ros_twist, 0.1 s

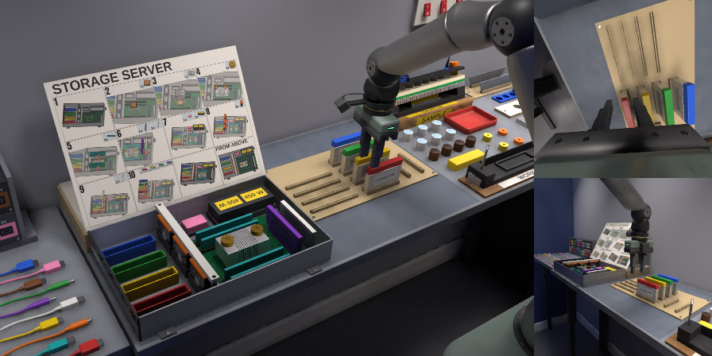R 584 -30 106, 0 0 -100, 99 -17 0, 37. Camera -227 790 825, 68 -46 -57, -53 -85 4

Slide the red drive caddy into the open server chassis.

twist: {linear: {x: 0.005, y: -0.168, z: -0.005}, angular: {x: -0.04, y: -0.04, z: 0.44}}
gripper: {position: 0.037}
